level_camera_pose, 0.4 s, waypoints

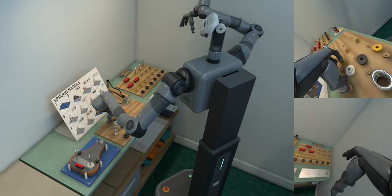R 299 787 1777, 0 100 0, -54 0 84, 96, tips 17 -13 122, 29 106 123, 6 107 125, -18 107 121. L -174 1253 1361, 1 100 -1, -60 0 -80, 26, tips 17 -17 108, 27 -75 110, 6 -43 75, -13 -40 67. Base. Camera 1287, 2 62 79, 100 -3 0
R575697694500600500446500584096t500500500i500500500m500500500r500500500 L456813590501600499440500420026t500500500i500500500m500500500r500500500 B500500500

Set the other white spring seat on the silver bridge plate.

L459819589501600499441500420026i499500500
